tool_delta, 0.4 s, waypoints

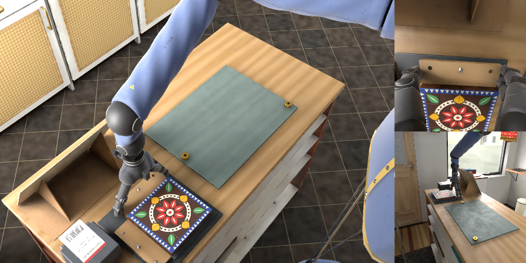R -165 1152 659, 0 100 1, 64 -1 77, 152, tips 0 -96 174, 15 97 174, -15 97 175. Base. Camera 1189, 1 79 61, 100 -1 0

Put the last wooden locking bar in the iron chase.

R500500508500500500500t500534510i500476508m500470510 B500500500
